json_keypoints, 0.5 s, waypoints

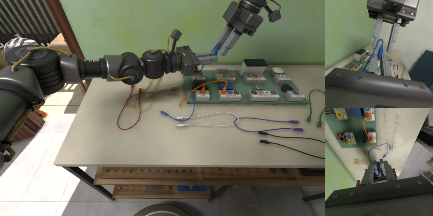R 603 -193 274, -6 34 -94, -98 -19 0, 29. L 601 -172 243, 21 -98 0, -98 -21 0, 11. Base. Camera 128 1 535, 64 0 -77, 0 -100 0
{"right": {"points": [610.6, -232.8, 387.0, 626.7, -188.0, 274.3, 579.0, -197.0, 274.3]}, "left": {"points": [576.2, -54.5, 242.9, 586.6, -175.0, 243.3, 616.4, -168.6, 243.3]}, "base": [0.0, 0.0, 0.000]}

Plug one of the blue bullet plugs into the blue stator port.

{"right": {"points": [609.2, -224.6, 382.7, 610.9, -182.3, 270.0, 591.4, -186.4, 269.9]}, "left": {"points": [575.7, -55.8, 243.5, 591.1, -175.2, 243.8, 610.9, -171.0, 243.8]}}
